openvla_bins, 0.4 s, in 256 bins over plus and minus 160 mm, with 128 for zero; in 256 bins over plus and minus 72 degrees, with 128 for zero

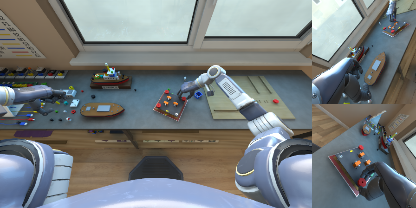R 187 -39 713, 0 54 84, -99 -10 7, 24, tips 14 29 123, 24 68 125, 6 68 124, -10 40 63, -21 40 56. L -420 12 466, 1 54 84, -48 74 -47, 21, tips 17 -22 107, 17 -72 108, 6 -43 74, -10 -40 66, -21 -39 60. Base. Head 0 57. Camera 632, 0 -54 -84

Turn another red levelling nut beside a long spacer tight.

127 128 128 128 170 193 23 128 128 129 128 128 128 128 128 128 128 128 126 128 128 127 128 128 128 128 128 128 55 128 128 128 128 128 128 128 128 128 128 128 128 128 128 128 128 128 128 128 128
